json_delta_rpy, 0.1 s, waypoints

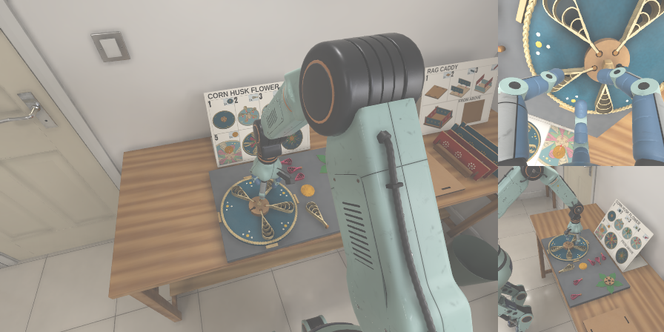R 480 2 97, 0 0 -100, 0 100 0, 47, tips 0 -32 147, 27 16 147, -27 16 146. Base. Camera 48 188 755, 62 -19 -76, -29 -96 0

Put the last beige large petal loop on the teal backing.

{"arm": {"position": {"x": -43.7, "y": -74.4, "z": -0.7}, "rotation": {"roll": -0.2, "pitch": 0.4, "yaw": -9.3}, "grip": 0.32, "thumb": {"thumb_x": 0.0, "thumb_y": 0.6, "thumb_z": 0.0}, "index": {"index_x": 1.0, "index_y": 0.5, "index_z": 0.0}, "middle": {"middle_x": 0.0, "middle_y": 0.1, "middle_z": -0.1}}, "base": {"forward": 0.3, "left": 0.0, "turn_left": 0.0}}
